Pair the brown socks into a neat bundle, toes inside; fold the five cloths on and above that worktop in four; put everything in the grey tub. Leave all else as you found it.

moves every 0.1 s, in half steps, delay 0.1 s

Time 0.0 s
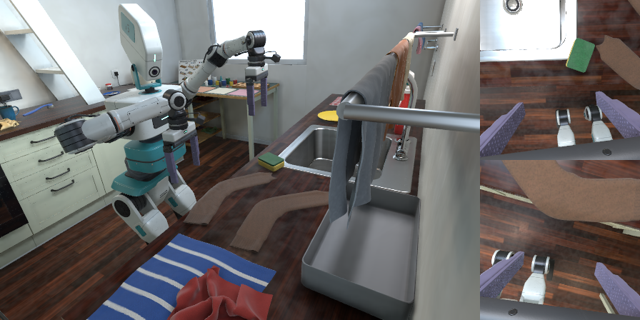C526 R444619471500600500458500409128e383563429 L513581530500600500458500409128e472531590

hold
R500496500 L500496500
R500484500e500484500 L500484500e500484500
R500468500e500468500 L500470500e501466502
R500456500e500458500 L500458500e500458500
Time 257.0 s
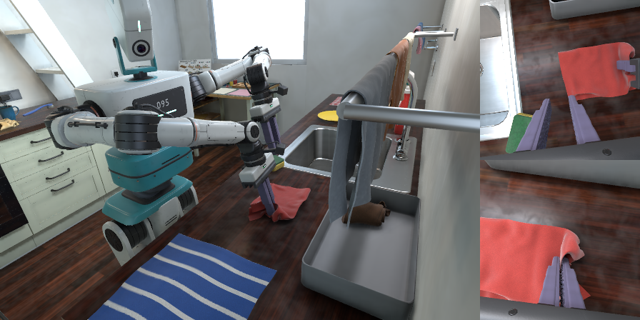C526 R517632423526596492449507414003e447545379 L525602470522597487448500415032e518534554

hold
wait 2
R502494499
R502484501499500498500
R503472503498500494500
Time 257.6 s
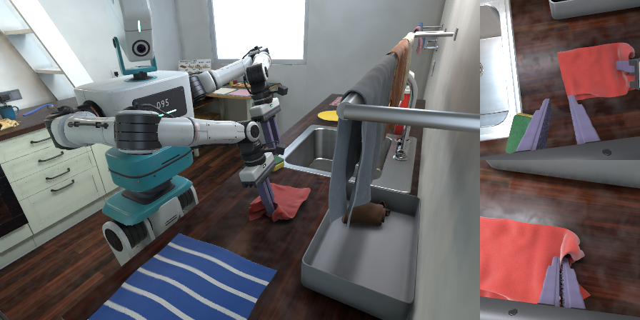C526 R517631423526596492449507414003e447545380 L525602470522597487448500415032e518534554

R502464506498500492500
R504460505496500493500
R504462505496500493500
R504470505498500494500
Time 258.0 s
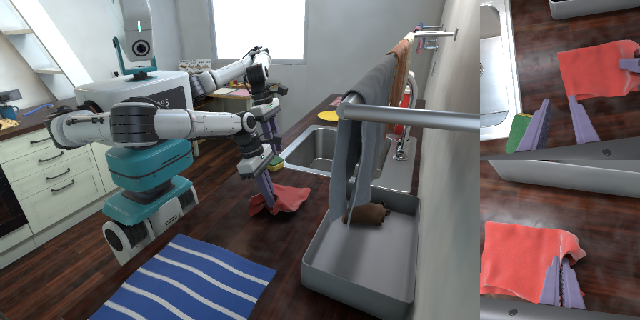C526 R518624424531595490450508414003e446541379 L525602470522597487448500415032e518534554

R501480502499500496500
R500490500
hold
hold
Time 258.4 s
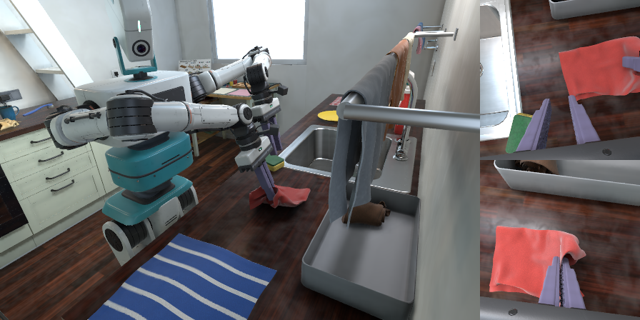C526 R518619425534593489450508414003e445538379 L525602470522597487448500415032e518534554

hold
R505488509499498498500
R509474516499498496500
R512462522500500494500
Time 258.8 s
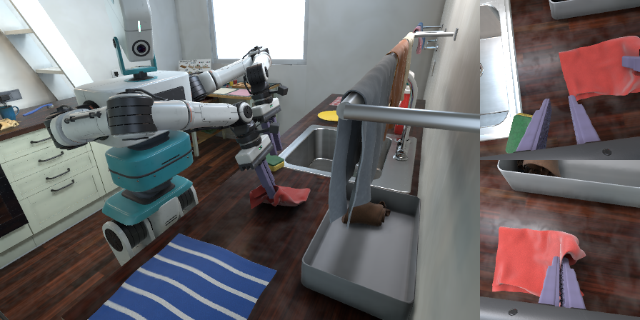C526 R519617426535593489451508413003e445537380 L525602470522597487448500415032e518534554

R515452525500500494500
R517442522500498492500
R515436519500496492500
R511434509500498492500
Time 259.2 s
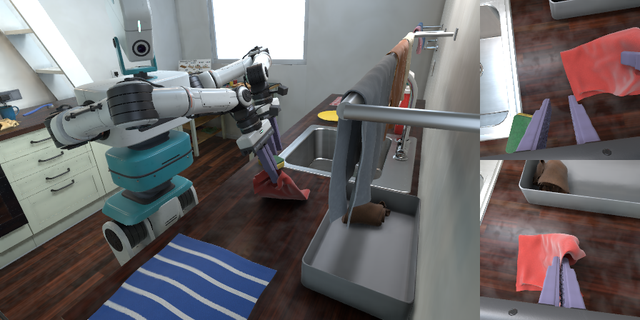C526 R522606431540591489452511413003e446533383 L525603470522597487448500415032e518534554

R509434502500500494500
R507430494
R505428486e484466500
R505432480
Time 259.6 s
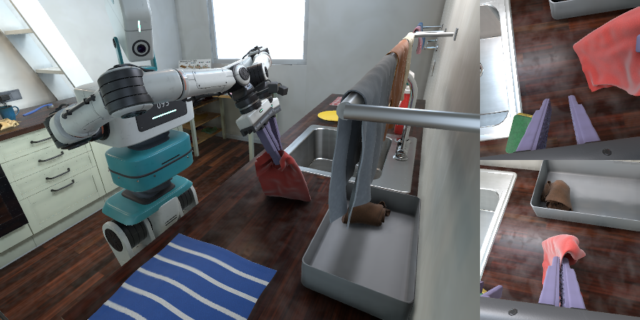C526 R524591431543590490453513413003e443526383 L525602470522597487448500415032e518534554

R508438475
R510444470497500497500
R515452465494500493500
R519458455492500492500
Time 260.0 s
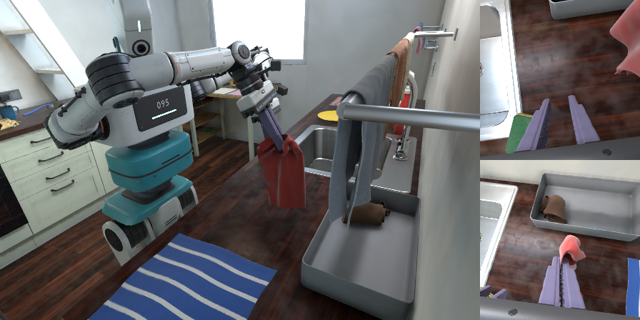C526 R526577425544589489453512413003e440521383 L525603470522597487448500415032e518534554

R521462447492502492500
R523468442492502492500
R522474444493502491500
R520482453494502493500
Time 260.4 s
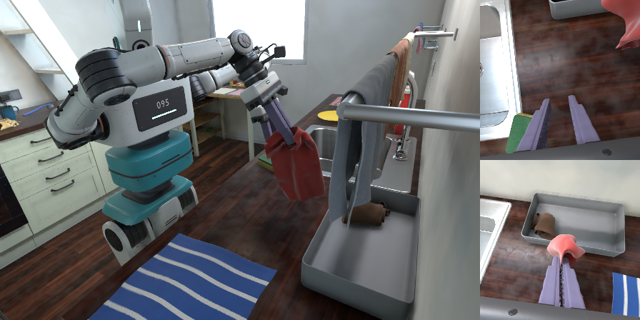C526 R530570413549585483453510412003e437519381 L525602470522597487448500415032e518534554

R515488463495500495500
R507496481497500497500
hold
hold
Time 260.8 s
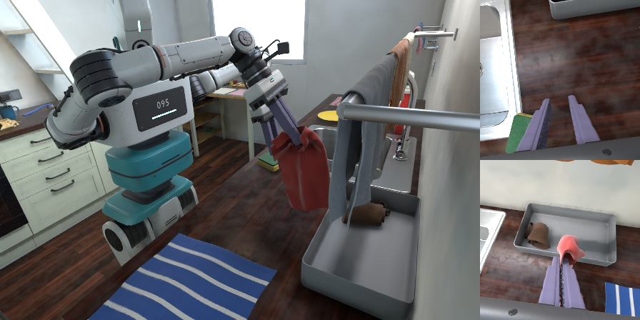C526 R533567407552583480453509412003e436519379 L525602470522597487448500415032e518534554

hold
hold
hold
hold
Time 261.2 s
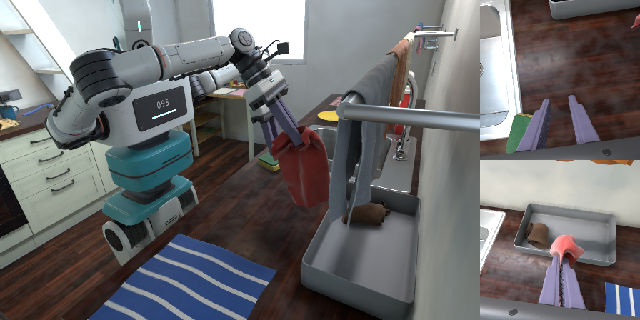C526 R533567407552583480453509412003e436519379 L525602470522597487448500415032e518534554

hold
hold
hold
hold
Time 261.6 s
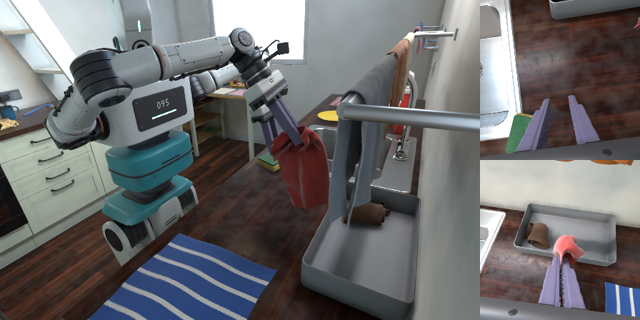C526 R533567407552583480453509412003e436519379 L525602470522597487448500415032e518534554

hold
hold
hold
hold
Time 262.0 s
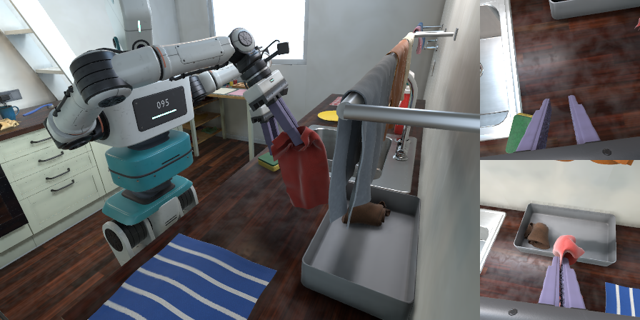C526 R533567407552583480453509412003e436519379 L525602470522597487448500415032e518534554

hold
hold
hold
hold
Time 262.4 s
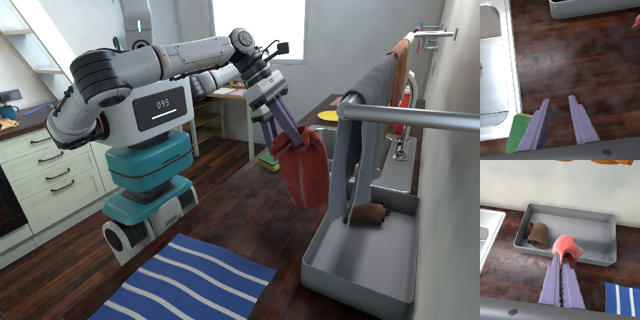C526 R533567407552583480453509412003e436519379 L525602470522597487448500415032e518534554

hold
hold
hold
hold
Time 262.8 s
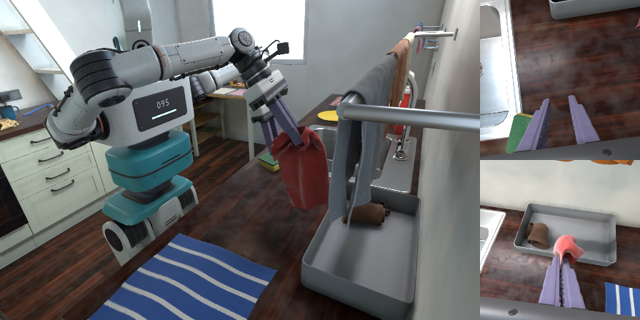C526 R533567407552583480453509412003e436519379 L525602470522597487448500415032e518534554

hold
hold
hold
hold
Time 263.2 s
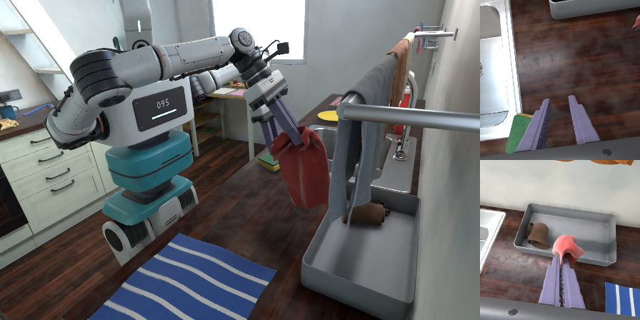C526 R533567407552583480453509412003e436519379 L525602470522597487448500415032e518534554

hold
hold
hold
hold
hold
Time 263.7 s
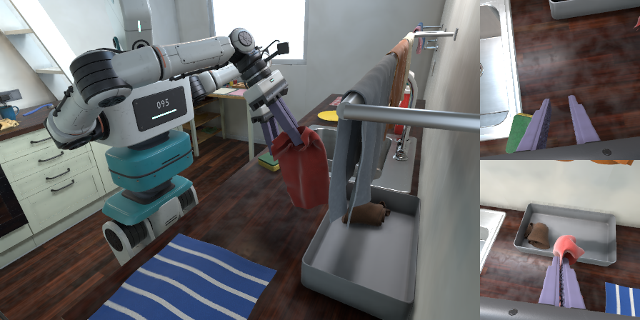C526 R533567407552583480453509412003e436519379 L525602470522597487448500415032e518534554

hold
hold
R505496488
R508490475498500499500
R511486464497500497500
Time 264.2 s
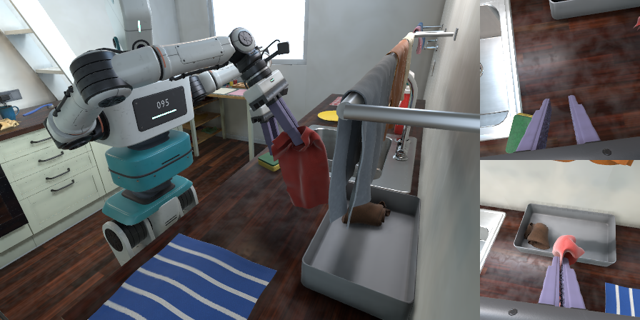C526 R533567406552583480453509412003e436519379 L525602470522597487448500415032e518534554

R517486456497500497500
R522488452497500497500
R525490449495502495500
R531494448
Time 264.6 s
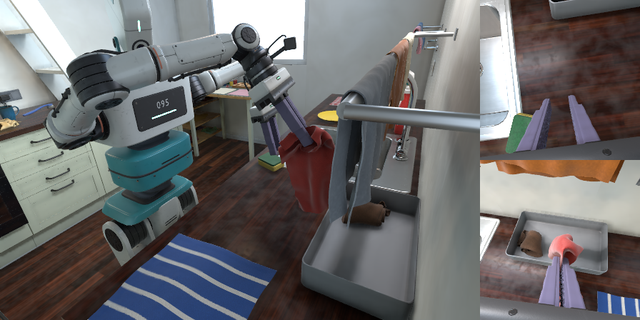C526 R537564397554582478453508412003e435520377 L525602470522597487448500415032e518534554

R537500446497500497500
R543502447
R544502448
R538504458499500498500
